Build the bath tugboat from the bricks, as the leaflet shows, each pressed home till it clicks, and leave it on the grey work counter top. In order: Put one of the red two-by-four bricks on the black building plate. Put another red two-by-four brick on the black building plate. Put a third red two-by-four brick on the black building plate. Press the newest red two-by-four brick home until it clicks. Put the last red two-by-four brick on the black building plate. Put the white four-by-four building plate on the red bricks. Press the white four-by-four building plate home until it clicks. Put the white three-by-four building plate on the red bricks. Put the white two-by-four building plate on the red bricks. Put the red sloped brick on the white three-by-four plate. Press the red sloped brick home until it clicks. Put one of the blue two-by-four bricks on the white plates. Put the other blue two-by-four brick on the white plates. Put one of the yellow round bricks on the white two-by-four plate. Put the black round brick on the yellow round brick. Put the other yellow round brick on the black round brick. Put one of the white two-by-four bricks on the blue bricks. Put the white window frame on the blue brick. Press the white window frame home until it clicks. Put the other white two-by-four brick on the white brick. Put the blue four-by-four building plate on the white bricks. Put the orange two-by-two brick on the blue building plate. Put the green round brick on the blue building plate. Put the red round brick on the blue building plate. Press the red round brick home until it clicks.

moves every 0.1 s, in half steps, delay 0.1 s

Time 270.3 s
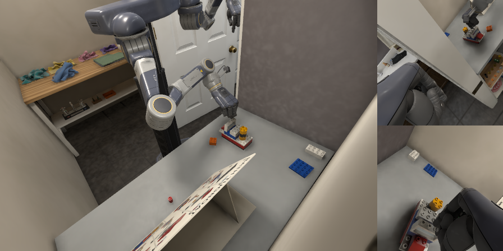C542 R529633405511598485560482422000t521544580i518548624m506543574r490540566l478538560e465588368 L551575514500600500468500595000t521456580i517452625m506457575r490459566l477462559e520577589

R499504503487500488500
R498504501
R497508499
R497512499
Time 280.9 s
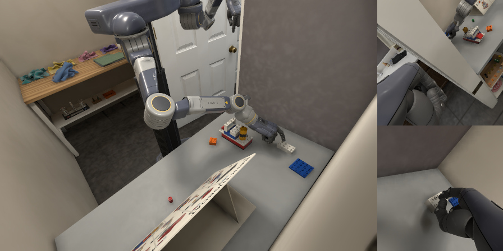C542 R565654383516598493590482461000t533578595i529608621m505541564r490538558l478538555e463585366 L551575514500600500468500595000t521456580i517452625m506457575r490459566l477462559e519577589

hold
R497488499
R497474499
R498464501e505476491
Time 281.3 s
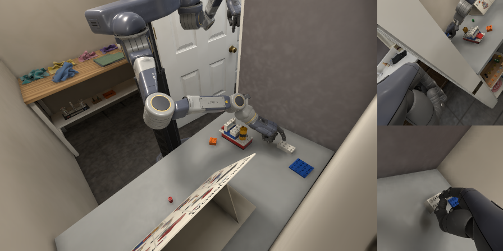C542 R565652383516598493590482461000t533578595i529609621m505541564r490538558l478538555e463585366 L551575514500600500468500595000t521456580i517452625m506457575r490459566l477462559e519577589

R498464501e505474491
R498478501
hold
hold
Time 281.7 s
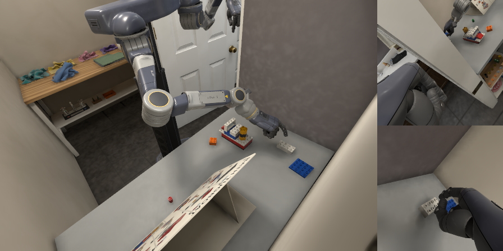C542 R565646383516598493590482461000t533578595i529609621m505541564r490538558l478538555e463581364 L551575514500600500468500595000t521456580i517452625m506457575r490459566l477462559e519577589

hold
Rt500494508i499500501m500499504
Rt497472524i497499502m500499523r500500502
Rt491443531i495497503m500526553r500501503l501500501
Rt486429521m501559554r500502506l501501503
Rt485438505i497497501m501558534
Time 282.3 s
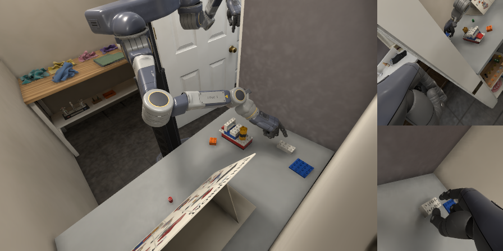C542 R565646383516598493590482461008t530551618i526609623m505541592r490538560l478538555e463581364 L551575514500600500468500595000t521456580i517452625m506457575r490459566l477462559e519577589

Rt490462497m501538508l501500502
Rm500518500r500500502l500500501
Rr500501502l500500501
hold
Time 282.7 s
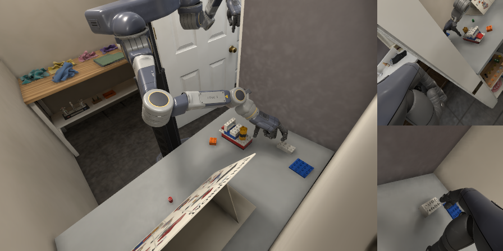C542 R565646383516598493590482461096t515489623i523606624m506603626r490539565l478538558e463581364 L551575514500600500468500595000t521456580i517452625m506457575r490459566l477462559e519577589

Rt500502501i500499501m500500499l501501501
R505496496504508500500t500509501i500491501m500491499
R520492490512520504500m500488500
R533494487515528505500t500506500m500494500
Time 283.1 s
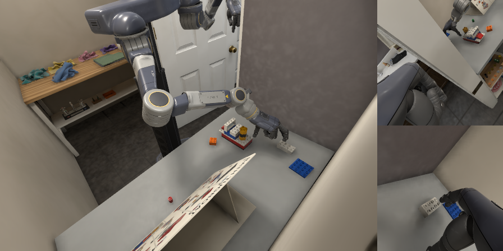C542 R567646383515599495589484457092t515493624i523600625m506600625r490541566l479539559e466581365 L551575514501600500468500595000t521456580i517452625m506457575r490459566l477462559e519577589

R544500485516528502500t500502500i500495500m500495500
R549508483516528502500e551502527
R548512481516528502500e555500530
R543514483517528500500t499501499
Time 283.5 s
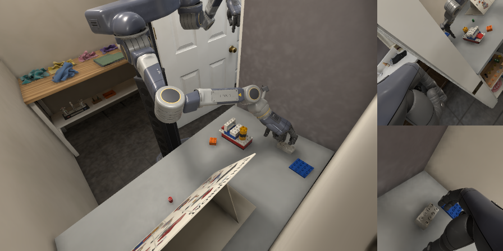C542 R575647380513599503579492439081t516498625i523594625m506594625r490541567l479539559e474581369 L551575514501600500468500595000t521456580i517452625m506457575r490459566l477462559e519577589

R533520487516528498500t499500500
R520516490510520498500t500506501i500497500m500497500r500500499
R505506496504510499500t500503500i501500500m501500500
Rt500506500i500497500m500497500
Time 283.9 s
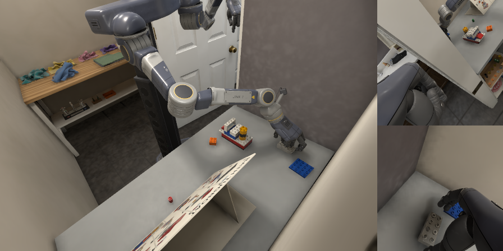C542 R583650377514598512566500425079t515499625i523592625m506592625r490541566l479539559e482583375 L551575514500600500468500595000t521456580i517452625m506457575r490459566l477462559e519577589

Rt500500499i500501500m500501500
hold
Rt500498500i500502500
R498502501
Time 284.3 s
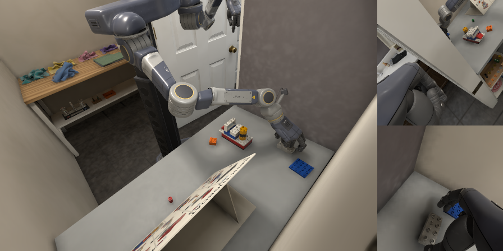C542 R583651377515598512565500424075t515502624i524592625m506592625r490541566l479539559e482583375 L551575514501600500468500595000t521456580i517452625m506457575r490459566l477462559e519577589

R497518499500498500500
R497530499
R497528499500498500500
R497520499
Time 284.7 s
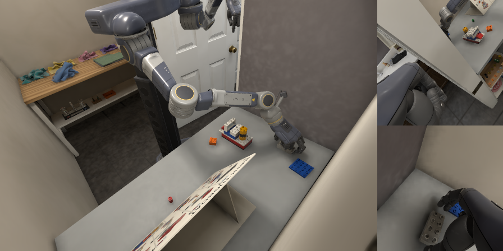C542 R583654377514598512565500424076t515501625i524592625m506592625r490541566l479539559e483585376 L551575514500600500468500595000t521456580i517452625m506457575r490459566l477462559e519577589

R497510499
hold
hold
Rt500504500i500495500m500495500
hold
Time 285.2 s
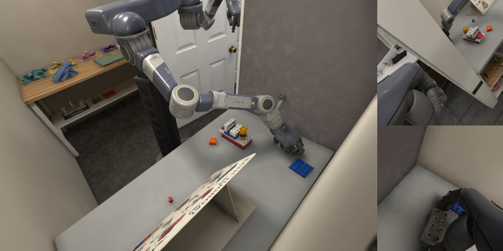C542 R584657377514598512566500425076t515501625i524592625m506592625r490541566l479539559e483587377 L551575514500600500468500595000t521456580i517452625m506457575r490459566l477462559e519577589

Rt500504500i500495500m500495500
Rt500504500i500495500m500495500
Rt500504500i500495500m500495500
Rt500504500i500495500m500495500
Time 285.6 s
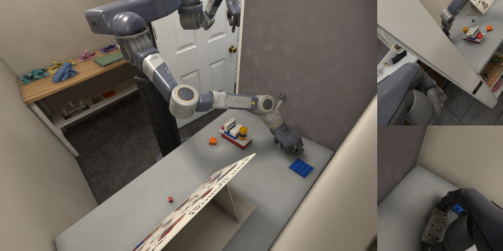C542 R584657377514598512566500425066t515506625i524586625m506586625r490541566l479539559e483587377 L551575514500600500468500595000t521456580i517452625m506457575r490459566l477462559e519577589

Rt500499500i500495500m500495500
Rt500508500m500497500
Rt501526497i499490499m500491498r500500498l500501498
Rt503542491i499483497m500484496r500500497l500500497
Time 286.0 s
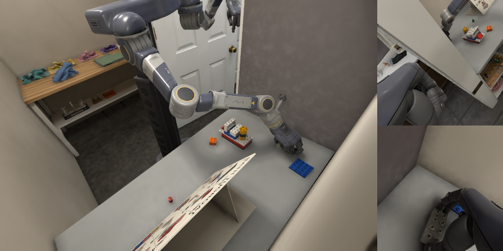C542 R584657377514598512566500425061t515506624i524582625m506582625r490541566l479539559e483587377 L551575514500600500468500595000t521456580i517452625m506457575r490459566l477462559e519577589

Rt503543490i498480497m500481495r500500497
Rt504543489i498477496m499478494r500500497l501500498
Rr500500497l501501498
Rl501501498
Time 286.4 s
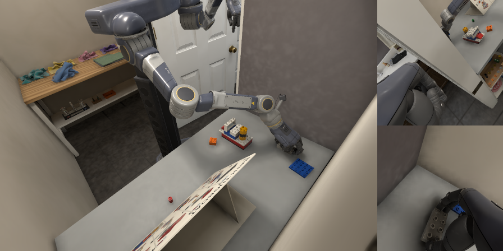C542 R584657377514598512566500425057t515510625i523582625m506582625r490541562l479539556e483587377 L551575514500600500468500595000t521456580i517452625m506457575r490459566l477462559e519577589

Rr500500497l500500498
R496494500
R496474500r500501497l500500498e498484490
R494452500500494500500e493476481
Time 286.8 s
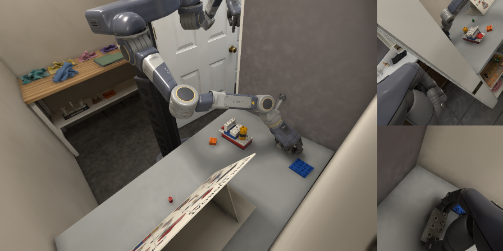C542 R583655377514598512566500425057t515510625i523582625m506582625r490541559l479540553e483585376 L551575514500600500468500595000t521456580i517452625m506457575r490459566l477462559e519577589

R486444503500480500500e479476474
R481446505502470499500t503543488r500501498l500501499e470476469
R473452508502464499500
R468458511500462500500
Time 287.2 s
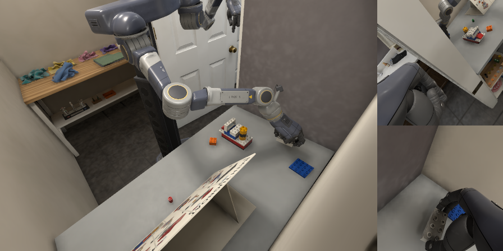C542 R581645378512598515578500437057t515510625i523582625m505582625r490542557l479541552e478581371 L551575514500600500468500595000t521456580i517452625m506457575r490459566l477462559e519577589

R463460515500462500500
R459464516500462500500
R453468518501462502500
R452470519501464502500e460484479
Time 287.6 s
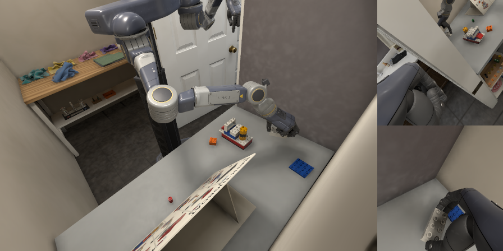C542 R571636382506598518594500465057t515510624i523582625m505582625r490542556l478541551e466577364 L551575514500600500468500595000t521456580i517452625m506457575r490459566l477462559e519577589

R448472521500464500500e459486482
R446476521500462500500e458496486
R446480521501462502500e461500489
R446484521501462502500e465502492
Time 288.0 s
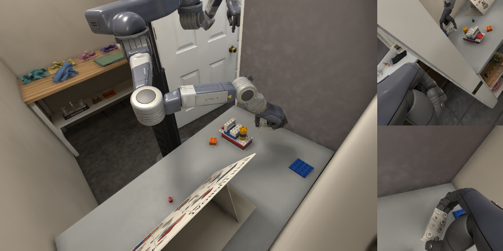C542 R559630387501598519600500493057t515510624i523582625m505582625r490542556l478541551e456576361 L551575514500600500468500595000t521456580i517452625m506457575r490459566l477462559e519577589

R448486521500462500500e465504494
R448488521500462500500e469508497
R448492521501462502500e476510499
R452496519501462502500e481510501
